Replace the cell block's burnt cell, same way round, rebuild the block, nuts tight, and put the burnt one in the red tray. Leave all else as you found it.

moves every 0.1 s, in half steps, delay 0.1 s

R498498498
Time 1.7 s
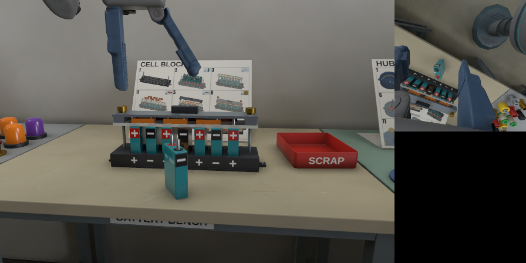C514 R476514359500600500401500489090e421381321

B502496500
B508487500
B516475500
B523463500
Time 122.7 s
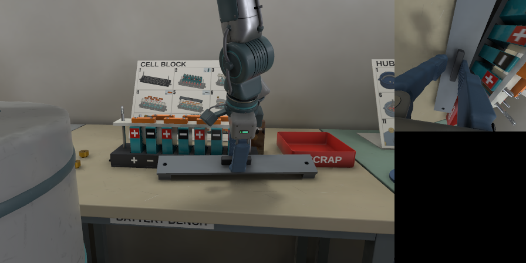C514 R523562415500591542500458591028e493414369

hold
R499498498
hold
hold
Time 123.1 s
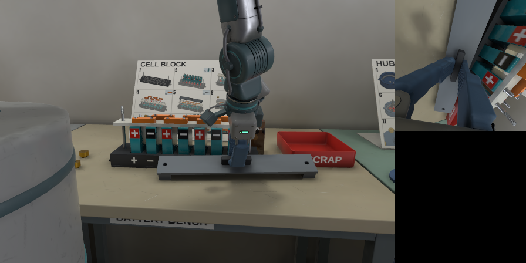C514 R523562415500591542500458591013e493415369

hold
hold
R497484492
R497466486
R495436480497500499500
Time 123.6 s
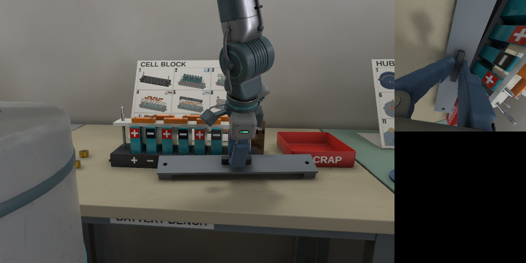C514 R523562414500591542500458591013e493414369

R492412477492502501500
R487398487485504501500
R487398498479504501500
R480400511475506502500
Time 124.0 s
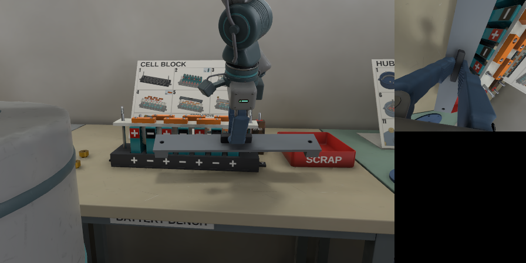C514 R522545411500593537502463593013e483401363

R475400520475508501500
R457414534475508500500
R441434552475506500500
R429460568480504501500
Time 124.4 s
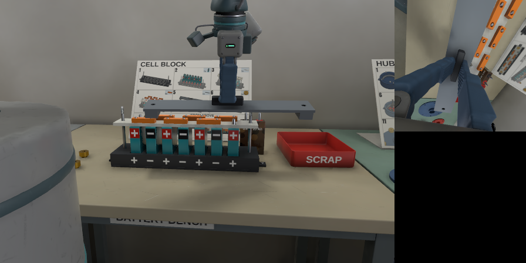C514 R517525416501598520507480598013e467390363

R424480577484504501500
R424496575486504502500
R426504569488504502500
R445512549492502501500
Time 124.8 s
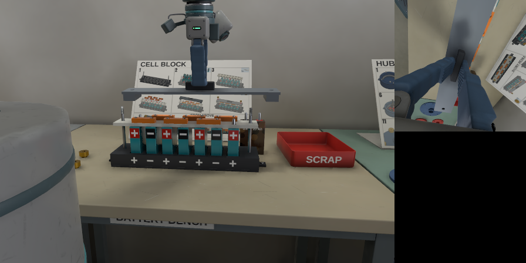C514 R501521432501600506511494599013e458390373

R467518527496502503500
R485514510
hold
hold
